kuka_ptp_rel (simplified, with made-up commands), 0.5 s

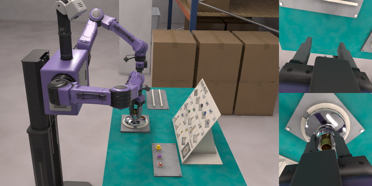R joints 93 17 81 103 -59 -98 -119, 408 25 66, 0 0 -100, -82 58 0, 43. L joints 169 45 5 121 -33 -73 49, 418 326 157, 0 0 -100, 0 -100 0, 66. Torso joints 715. Base. Camera 473 -1591 937, -3 91 -42, 100 4 2

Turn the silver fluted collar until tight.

R: PTP_REL {A1 7.76, A2 -1.84, A3 -7.48, A4 -0.08, A5 2.69, A6 9.06, A7 49.65}
R: GRIP(32.9)
L: PTP_REL {A1 -0.14, A2 -0.03, A3 0.07, A4 -0.08, A5 0.01, A6 0.01, A7 -0.02}
